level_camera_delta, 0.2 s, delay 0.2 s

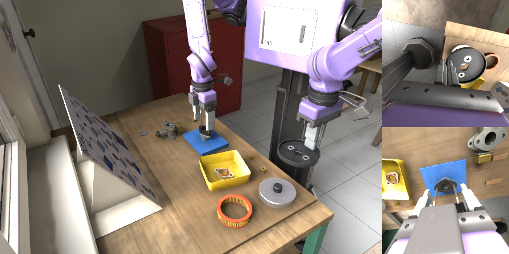R 16 500 794, 0 100 0, -47 0 88, 73. L 284 431 552, 0 100 0, -88 0 -48, 4. Base. Camera 606, -3 55 83, 100 6 0

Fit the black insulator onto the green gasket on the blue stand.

R497435501500498500500 L500500500500500500496 B500500500
